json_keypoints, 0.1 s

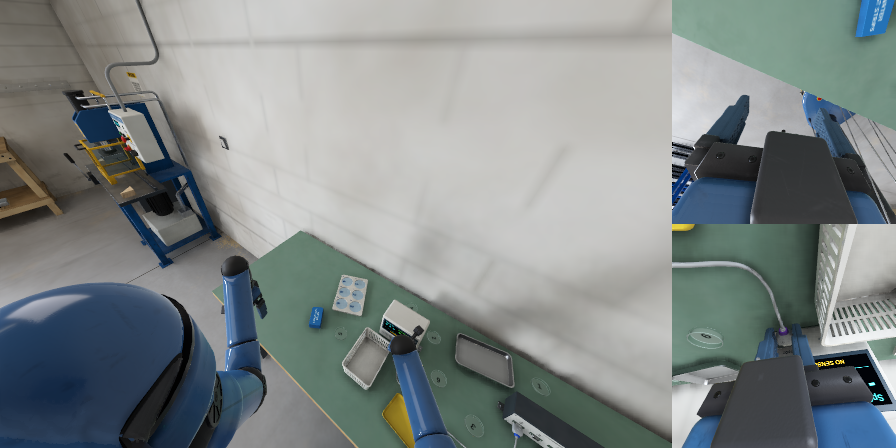R 547 -34 864, 37 -8 -92, 21 98 0, 24. L 383 512 1033, 0 0 -100, 0 -100 0, 94. Base. Camera 103 39 1784, 71 34 -62, 43 -90 0
{"right": {"points": [502.5, -23.7, 975.2, 542.6, -55.1, 864.3, 551.8, -12.2, 864.2]}, "left": {"points": [382.8, 512.4, 1152.7, 383.1, 455.3, 1032.7, 383.1, 569.3, 1032.6]}, "base": [0.0, 0.0, 0.000]}

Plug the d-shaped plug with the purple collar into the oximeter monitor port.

{"right": {"points": [512.7, -26.1, 975.0, 557.3, -46.4, 865.0, 561.7, -26.4, 865.0]}, "left": {"points": [385.9, 511.6, 1151.9, 385.9, 454.6, 1031.9, 385.9, 568.6, 1031.9]}}
